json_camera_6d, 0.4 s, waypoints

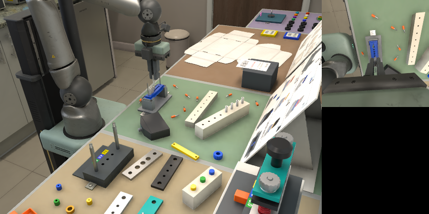R -23 -111 1118, 6 84 54, 88 21 -43, 7. Camera 623, -6 -84 -54
{"arm": {"position": [-0.023, -0.111, 1.118], "rotation": [0.479, -0.495, 0.725, 0.876, 0.214, -0.432], "gripper": 0.007}}

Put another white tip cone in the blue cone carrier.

{"arm": {"position": [-0.025, -0.110, 1.121], "rotation": [0.476, -0.495, 0.727, 0.877, 0.215, -0.429], "gripper": 0.004}}
